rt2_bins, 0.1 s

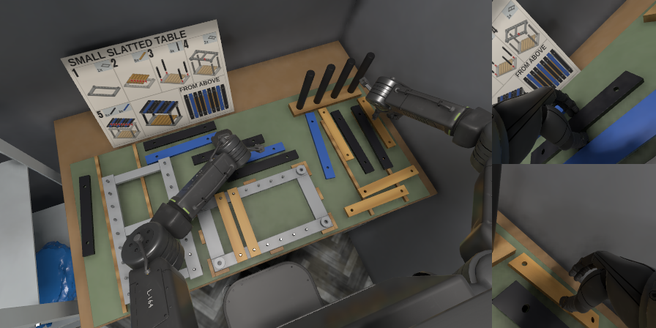R 522 -504 60, 0 0 -100, 1 -100 0, 36, tips 13 15 105, 20 64 106, 5 64 106, -8 33 55, -18 32 50. L 593 4 30, 0 0 -100, -100 1 0, 36, tips 13 -15 104, 20 -63 105, 5 -64 105, -8 -34 56, -18 -33 50. Base. Camera 211 103 847, 35 -15 -92, -35 -94 2

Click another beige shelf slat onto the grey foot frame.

0 128 128 123 128 128 128 137 128 128 128 128 128 128 128 128 128 128 128 128 128 128 128 128 128 128 128 128 127 169 128 128 128 128 129 128 128 129 128 128 128 128 128 128 128 128 128 128
